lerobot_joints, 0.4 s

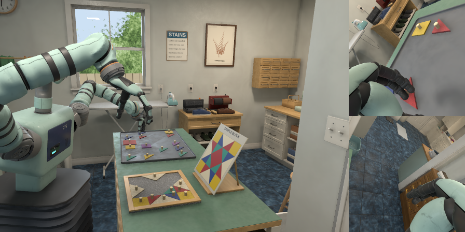R joints 143 83 -100 94 -120 108 -158, 499 -308 1287, 0 0 -100, 94 -34 0, 81, tips 13 -10 103, 18 89 104, 3 90 105. L joints 78 125 -94 118 84 -78 126, 321 611 968, 2 0 -100, -18 -98 0, 33, tips 13 -16 105, 20 -62 105, 6 -62 106. Torso joints 233. Base. Camera 658 -953 1447, -7 97 -23, 100 8 1
{"right_j1.pos": 143.0, "right_j2.pos": 82.8, "right_j3.pos": -99.9, "right_j4.pos": 94.3, "right_j5.pos": -119.5, "right_j6.pos": 108.3, "right_j7.pos": -158.3, "right_grip.pos": 100, "right_thumb_x.pos": 12.6, "right_thumb_y.pos": -10.4, "right_thumb_z.pos": 103.3, "right_index_x.pos": 17.8, "right_index_y.pos": 89.0, "right_index_z.pos": 104.3, "right_middle_x.pos": 3.4, "right_middle_y.pos": 89.6, "right_middle_z.pos": 105.3, "left_j1.pos": 78.0, "left_j2.pos": 124.6, "left_j3.pos": -94.3, "left_j4.pos": 117.5, "left_j5.pos": 84.0, "left_j6.pos": -78.3, "left_j7.pos": 125.7, "left_grip.pos": 41, "left_thumb_x.pos": 12.6, "left_thumb_y.pos": -16.5, "left_thumb_z.pos": 104.5, "left_index_x.pos": 20.0, "left_index_y.pos": -62.2, "left_index_z.pos": 105.4, "left_middle_x.pos": 5.6, "left_middle_y.pos": -62.0, "left_middle_z.pos": 105.6, "t1.pos": 233.1, "forward.pos": 0.0, "left.pos": 0.0, "turn_left.pos": 0.0}

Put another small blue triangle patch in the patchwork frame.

{"right_j1.pos": 143.1, "right_j2.pos": 82.7, "right_j3.pos": -99.9, "right_j4.pos": 94.1, "right_j5.pos": -119.5, "right_j6.pos": 108.4, "right_j7.pos": -158.5, "right_grip.pos": 100, "right_thumb_x.pos": 12.6, "right_thumb_y.pos": -10.3, "right_thumb_z.pos": 103.3, "right_index_x.pos": 17.8, "right_index_y.pos": 89.0, "right_index_z.pos": 104.3, "right_middle_x.pos": 3.4, "right_middle_y.pos": 89.6, "right_middle_z.pos": 105.3, "left_j1.pos": 72.6, "left_j2.pos": 131.9, "left_j3.pos": -96.1, "left_j4.pos": 115.2, "left_j5.pos": 92.6, "left_j6.pos": -84.8, "left_j7.pos": 140.0, "left_grip.pos": 41, "left_thumb_x.pos": 12.7, "left_thumb_y.pos": -16.2, "left_thumb_z.pos": 104.5, "left_index_x.pos": 20.0, "left_index_y.pos": -62.3, "left_index_z.pos": 105.4, "left_middle_x.pos": 5.5, "left_middle_y.pos": -62.0, "left_middle_z.pos": 105.6, "t1.pos": 232.3, "forward.pos": 0.0, "left.pos": 0.0, "turn_left.pos": 0.0}
